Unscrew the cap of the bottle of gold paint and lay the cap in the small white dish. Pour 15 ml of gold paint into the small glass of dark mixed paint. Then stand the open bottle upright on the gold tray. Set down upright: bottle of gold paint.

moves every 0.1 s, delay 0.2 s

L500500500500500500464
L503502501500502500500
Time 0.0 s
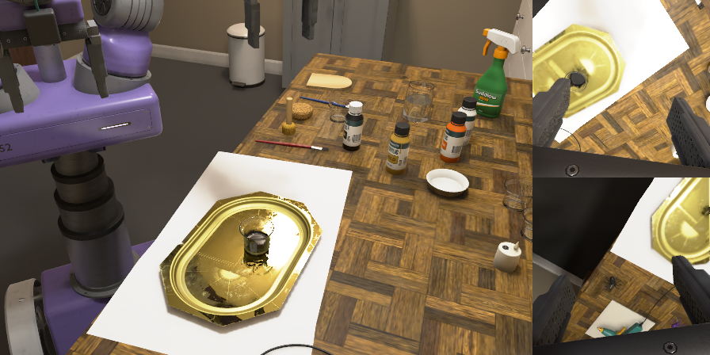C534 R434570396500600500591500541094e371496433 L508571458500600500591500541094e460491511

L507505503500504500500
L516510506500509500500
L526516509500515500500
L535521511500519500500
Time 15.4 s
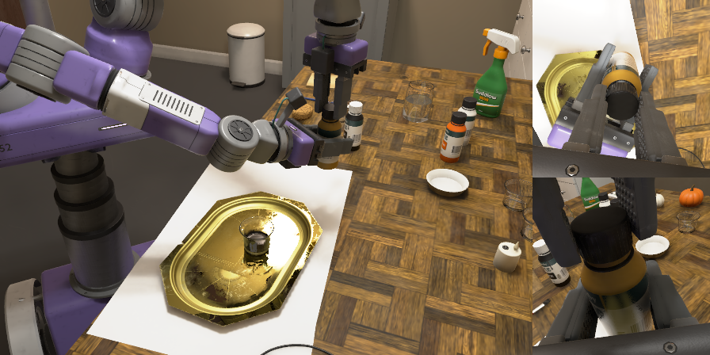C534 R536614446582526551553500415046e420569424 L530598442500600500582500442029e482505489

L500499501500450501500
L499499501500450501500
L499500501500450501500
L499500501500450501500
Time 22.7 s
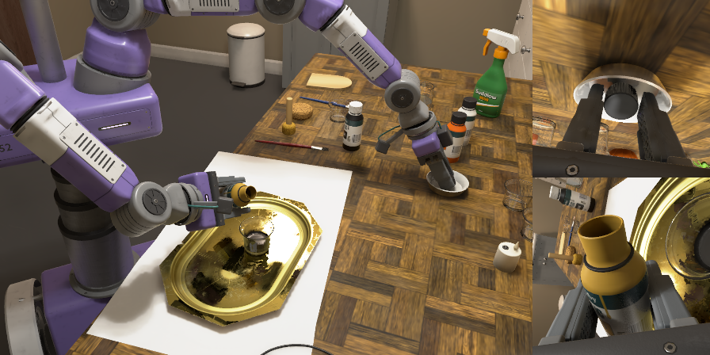C534 R490637434561540568517577439046e403561406 L600651465552584486526500596039e510559488

hold
hold
hold
hold
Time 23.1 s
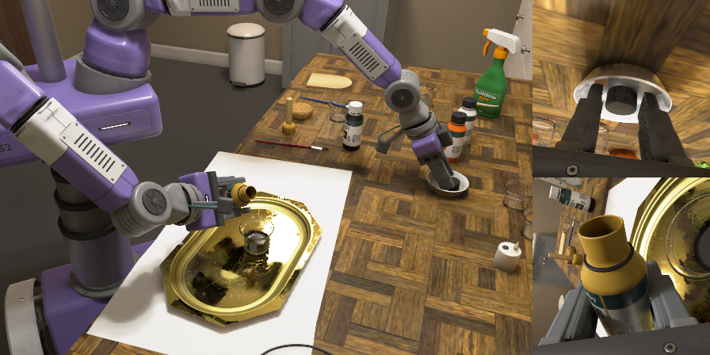C534 R490637434561540568517578439046e403561406 L600651465552584486526500596036e510559488

hold
hold
hold
hold
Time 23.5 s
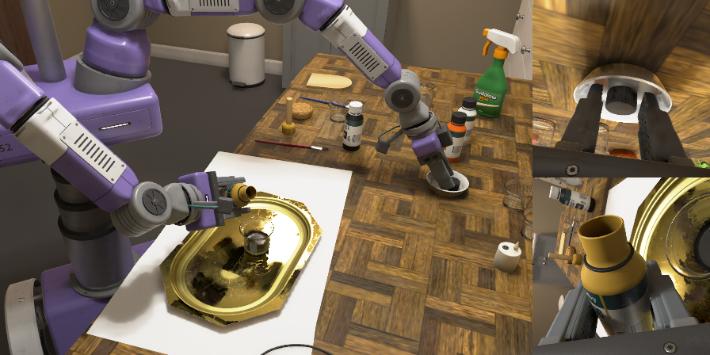C534 R490637434561540568517578439046e403561406 L600651465552584486526500596036e510559488

hold
hold
hold
hold
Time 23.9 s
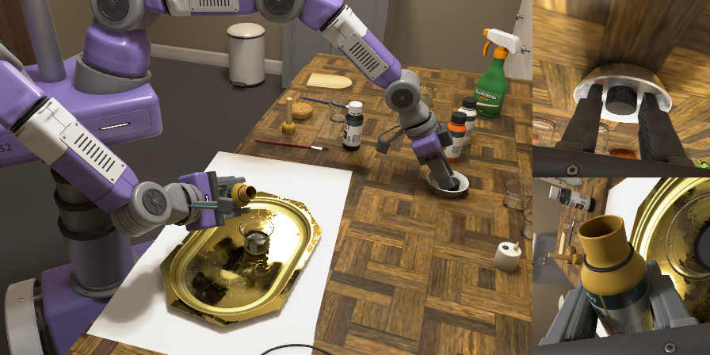C534 R490637434561540568517578439046e403561406 L600651465552584486526500596036e510559488

hold
hold
hold
hold
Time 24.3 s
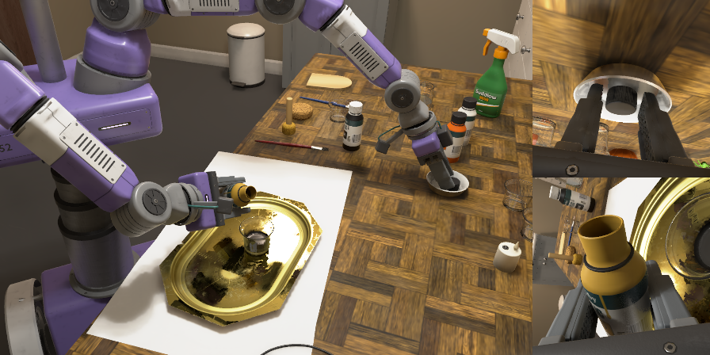C534 R490637434561540568517577439046e403561406 L600651465552584486526500596036e510559488

hold
hold
hold
R500500500501500501500 L500499501
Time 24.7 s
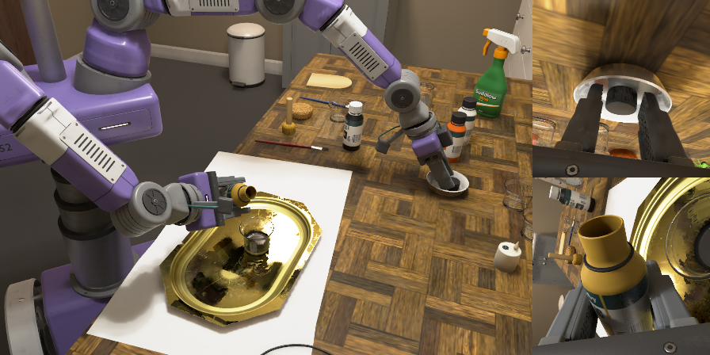C534 R490637434561540568517578439046e403561406 L600651465552584486526500596036e510559488

R499500501505500505500 L498493501
R498501502508500509500 L495484501
R498503502509500510500 L488471503
R499504501510500510500 L481461505
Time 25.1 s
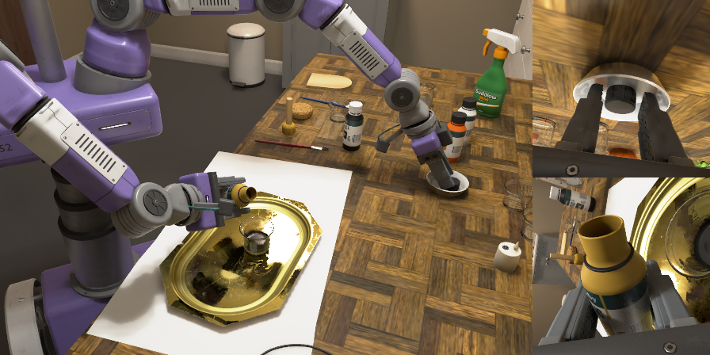C534 R490637434560540570515580442046e404561406 L599650465552584486526500596036e509557488

R499505502510501510500 L477455506
R498506502510501510500 L475454507
R498503501510500510500 L474453507
R499498501510500510500 L474453507500500500528
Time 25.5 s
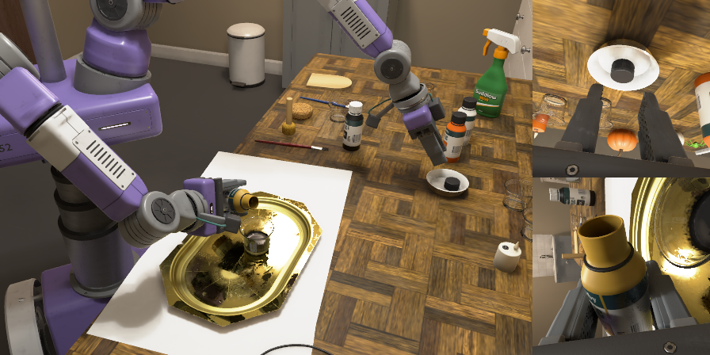C534 R489639435554538575501589454046e407565409 L592634467552584486526500596036e505537490

R499496501510500511500 L474453507
R499496501509500510500 L475454507
R500497500506500506500 L479463506
L485474504
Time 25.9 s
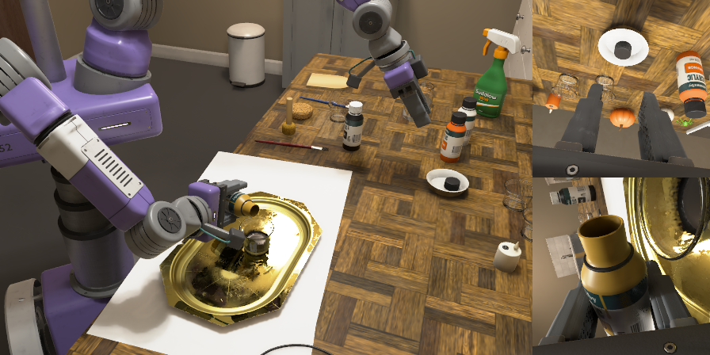C534 R489639435547533582484594471046e409571412 L579611470553584485526500596040e490512495

L493487502
R500500500
R500500500
hold
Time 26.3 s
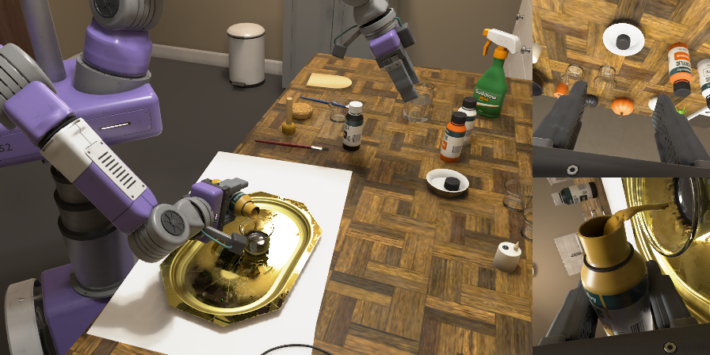C534 R489638435546532583481595474046e410572412 L574601472552584485526500596064e485507496

hold
hold
hold
hold
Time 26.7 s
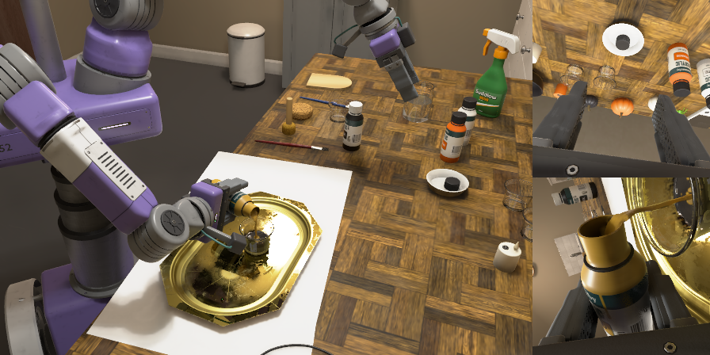C534 R489638435546532583481595474046e410572412 L574601472552584486526500596064e485507496

hold
hold
hold
hold
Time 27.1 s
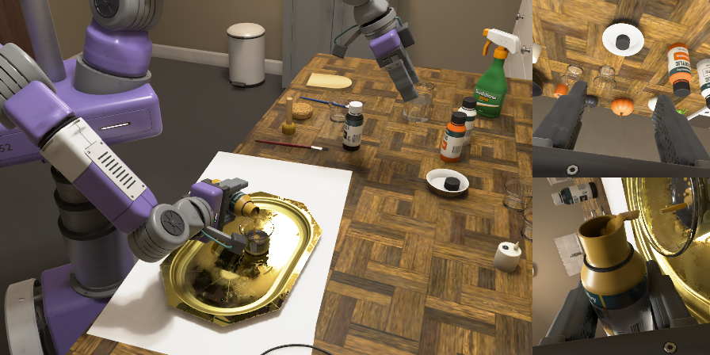C534 R489638435546532583481595474046e410572412 L574601472552584486526500596064e485507496

hold
hold
hold
hold
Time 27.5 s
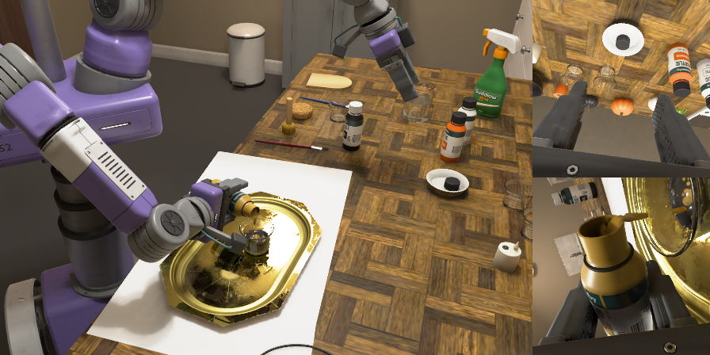C534 R489638435546532583481595474046e410572412 L574601472552584486526500596064e485507496

hold
R500502500494500494500
R501504499489500488500
R501502498487500487500
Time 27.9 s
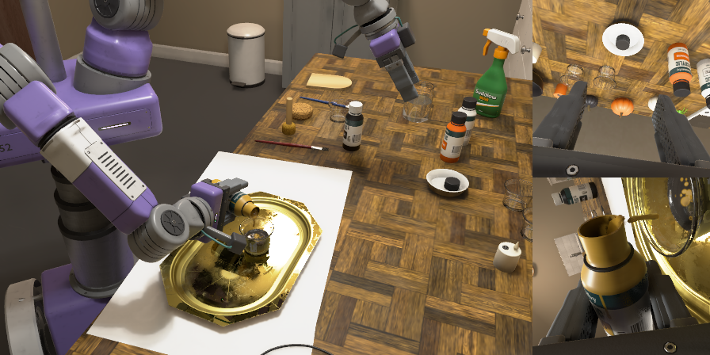C534 R489638435546532583481595474046e410572412 L574601472552584486526500596064e485507496

R502499498487500487500
R502495497487500487500
R501493496488500487500
R498494493487500487500
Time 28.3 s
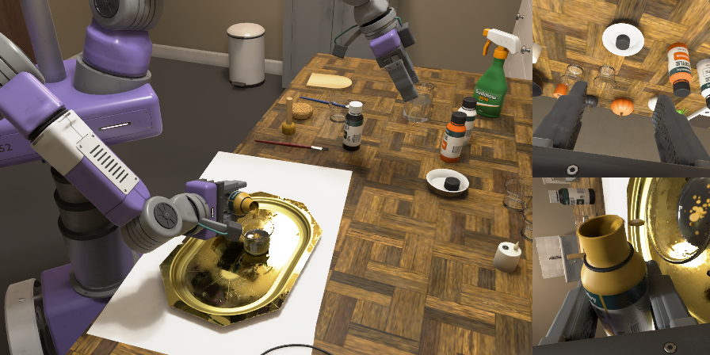C534 R489639434553537576499590457046e407566409 L574601472552584486526500596064e485507496

R497495491487500487500
R496495489487500488500
R495496489487500488500
R494497489487501487500
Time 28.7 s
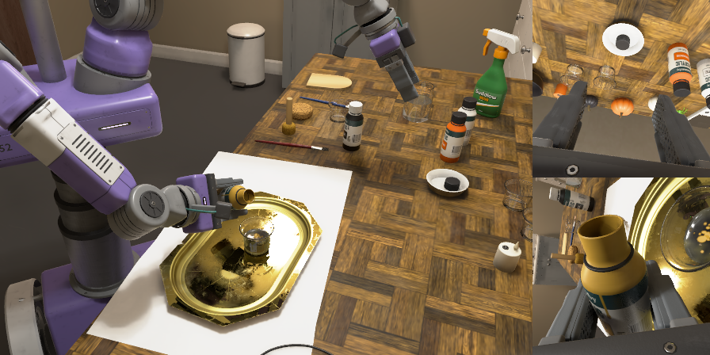C534 R489637432561540568516578440046e402560405 L574601472552584486526500596064e485507496

R495497488487501487500
R496498488487500487500
R497500488487500487500
R498502488488501487500
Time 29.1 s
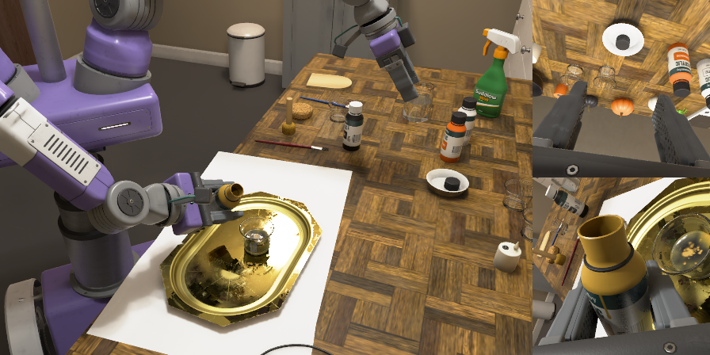C534 R487635427569541559529560425046e394558400 L574601472552584486526500596064e485507496

R499504487488501487500
R499505487487500487500
R500505487487500487500
R500505487487501487500
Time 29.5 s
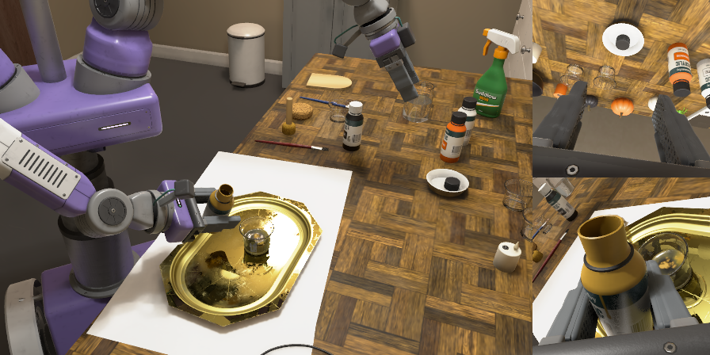C534 R486636421578537551538538415046e386563395 L574601472552584486526500596064e485507496

R499505487488501487500
R499506489489501489500
R499509491491501491500
R499511495495500495500
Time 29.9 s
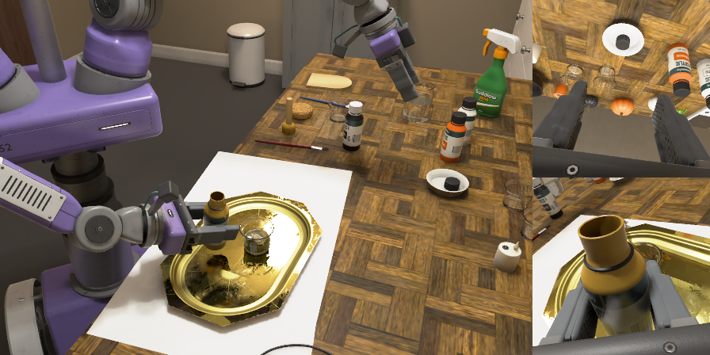C534 R486638415585530544542512410046e378573392 L574601472552584486526500596064e485507496

R500511498498500498500
R500509500
R500505500
R500503499500500500500
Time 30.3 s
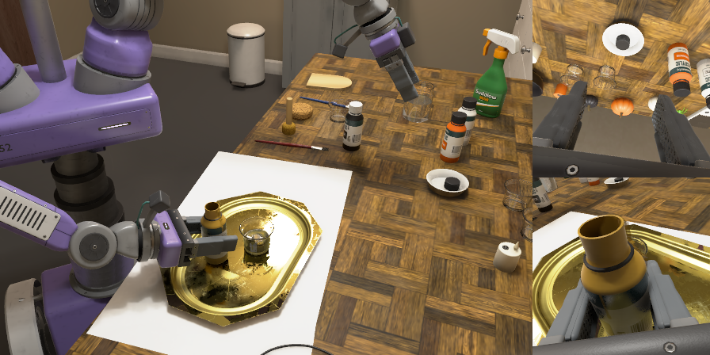C534 R485643413587526541542500409046e376580392 L574601472552584486526500596064e485507496

hold
R499503500
hold
hold
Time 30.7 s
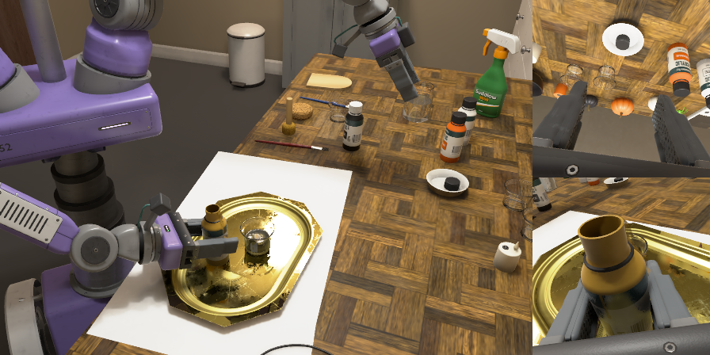C534 R486643413588526541542500409046e376581393 L574601472552584486526500596064e485507496

hold
hold
hold
hold
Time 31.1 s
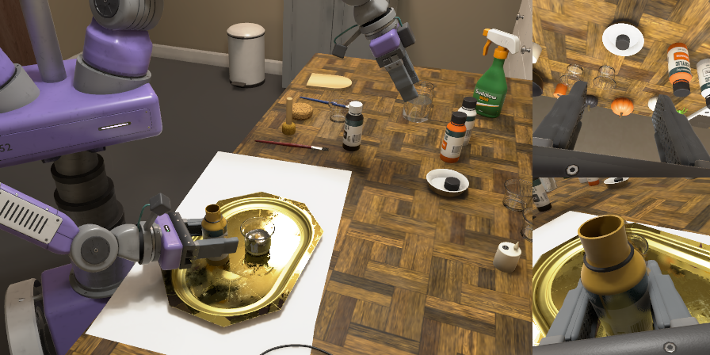C534 R486643413588525541542500409046e376581392 L574601472552584486526500596064e485507496

hold
hold
hold
hold
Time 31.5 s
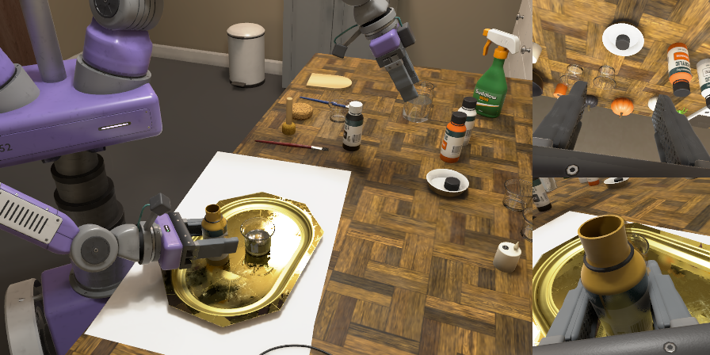C534 R486643413588525541542500409046e376581392 L574601472552584486526500596064e485507496

hold
hold
hold
hold
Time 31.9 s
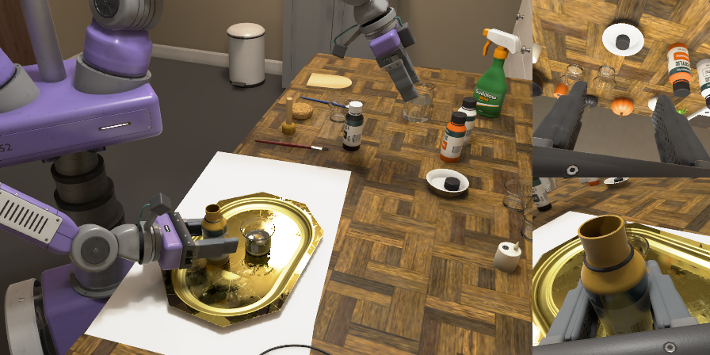C534 R486643413588525541542500409046e376581392 L574601472552584486526500596064e485507496

hold
hold
hold
hold
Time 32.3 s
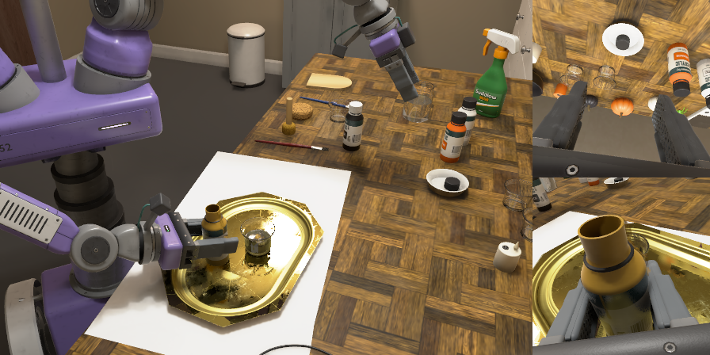C534 R486643413588525541542500409046e376581392 L574601472552584486526500596064e485507496

hold
hold
hold
hold
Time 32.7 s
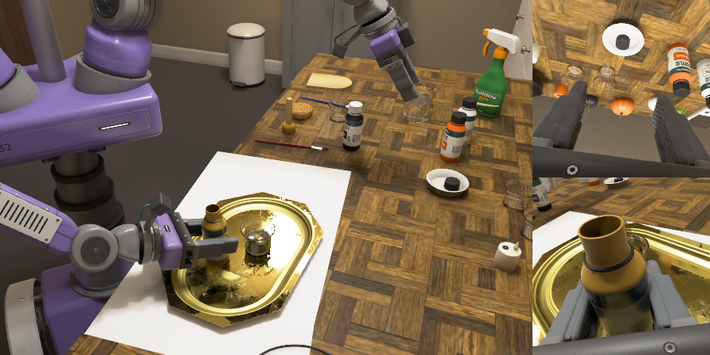C534 R486643413588525541542500409046e376581392 L574601472552584486526500596064e485507496

hold
hold
hold
hold
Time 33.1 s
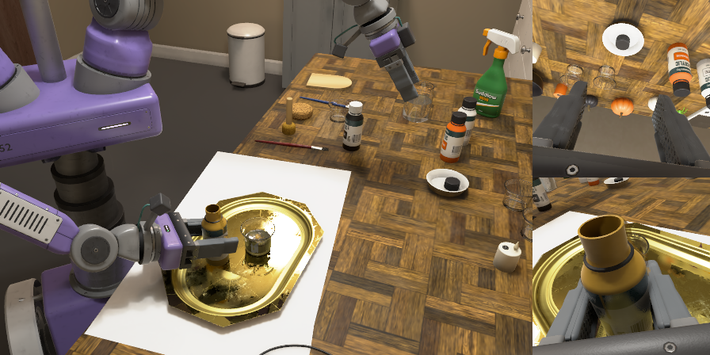C534 R486643413588525541542500409046e376581392 L574601472552584486526500596064e485507496

hold
hold
hold
hold
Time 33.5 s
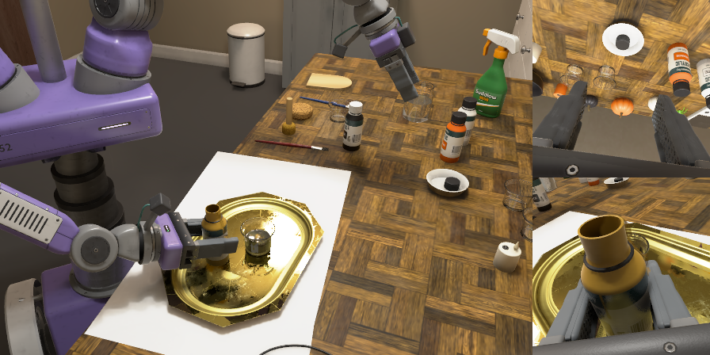C534 R486643413588525541542500409046e376581392 L574601472552584486526500596064e485507496

hold
hold
hold
hold
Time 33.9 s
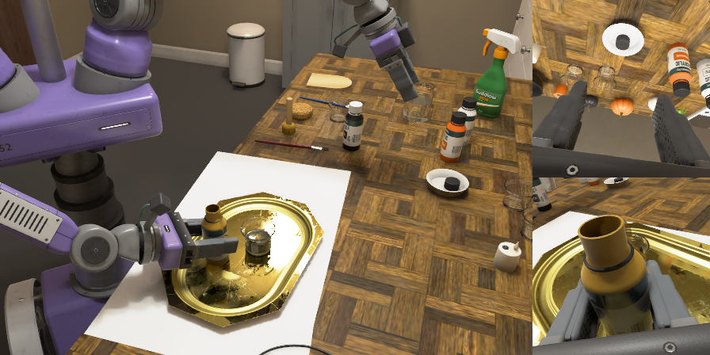C534 R486643413588525541542500409046e376581392 L574601472552584486526500596064e485507496

hold
hold
hold
hold
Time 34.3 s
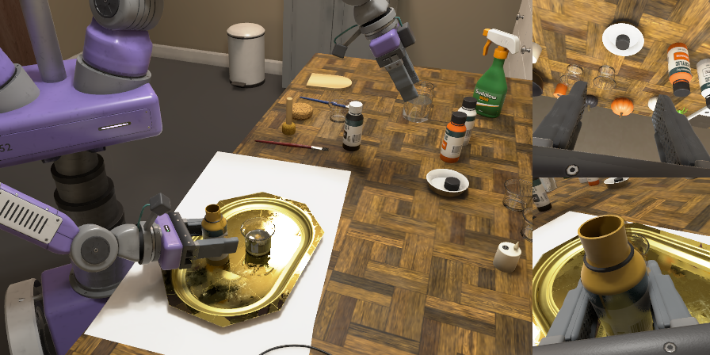C534 R486643413588525541542500409046e376581392 L574601472552584486526500596064e485507496

hold
hold
R499503500500500501522
hold
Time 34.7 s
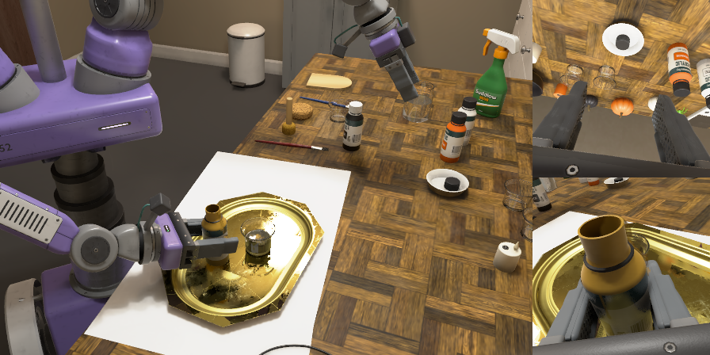C534 R486643413588525541542500409046e376581392 L574601472552584486526500596064e485507496

hold
hold
hold
hold
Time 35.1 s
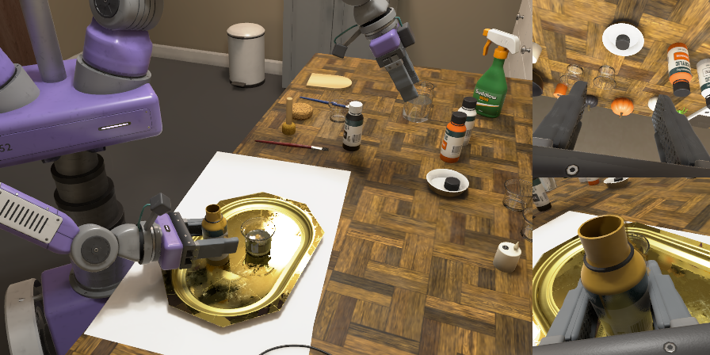C534 R486644413588526541542500409050e376581392 L574601472552584486526500596064e485507496

hold
R497499499
R492497497
R484494492
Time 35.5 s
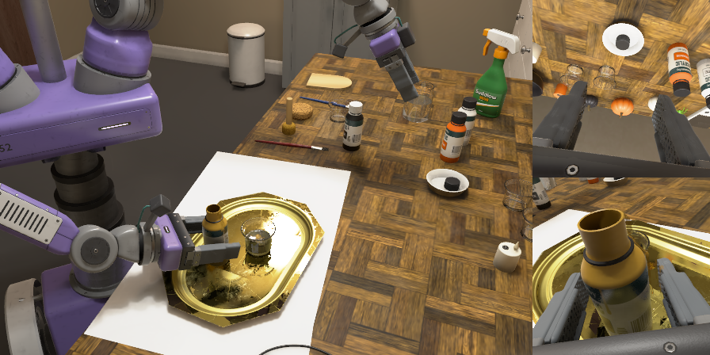C534 R485644413588526541542500409068e376581393 L574601472552584486526500596064e485507496

R476490488
R471485487
R469482486
R471479487
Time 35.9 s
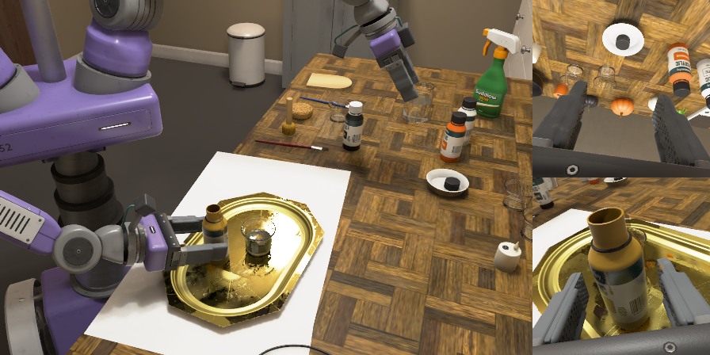C534 R479641410588526541542500409068e370578390 L574601472552584486526500596064e485507496

R474478488
R481482491
R488489495
R495494498 L500500500
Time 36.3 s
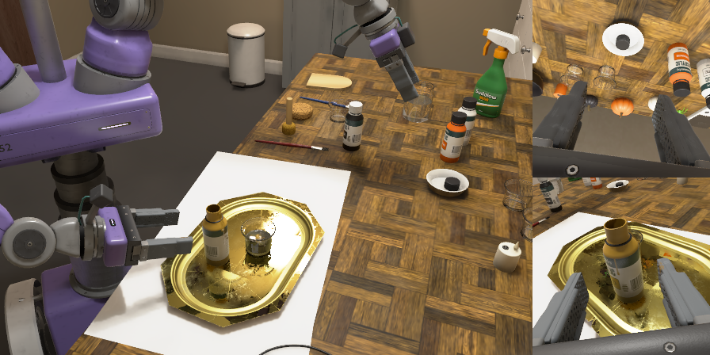C534 R466632404588526540542500409068e359567388 L574601472552584486526500596064e485507496

hold
hold
hold
hold
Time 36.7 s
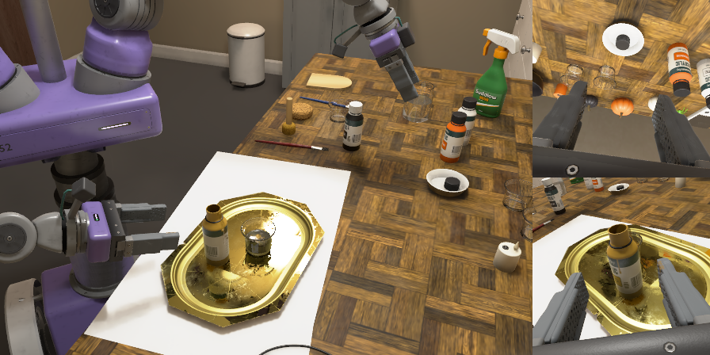C534 R463629402588526541542500409068e356564387 L574601472552584486526500596064e485507496

hold
hold
hold
hold
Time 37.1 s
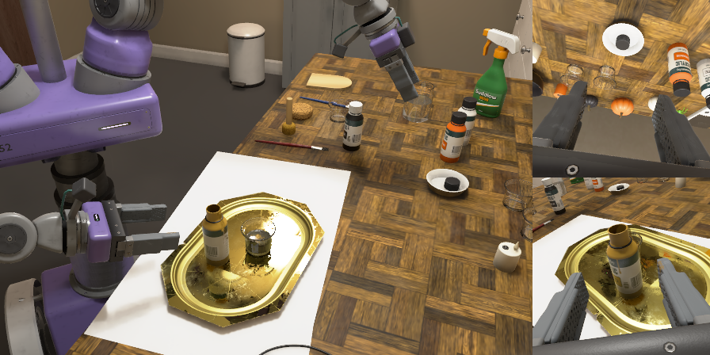C534 R463629402587526541542500409068e356564387 L574601472552584486526500596064e485507496

hold
hold
hold
hold
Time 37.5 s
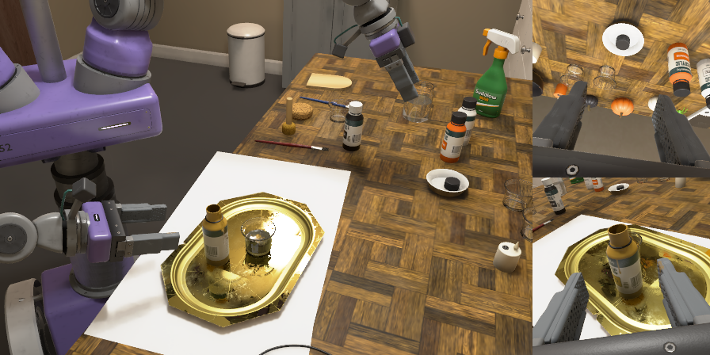C534 R463629402588526541542500409068e356564387 L574601472552584486526500596064e485507496

hold
hold
hold
hold
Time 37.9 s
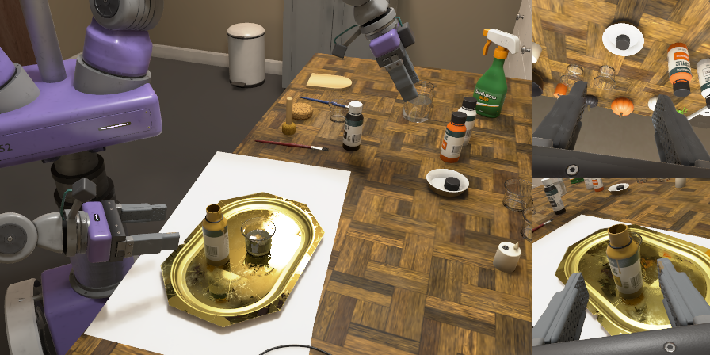C534 R463629402588526541542500409068e356564387 L574601472552584486526500596064e485507496

hold
hold
hold
hold
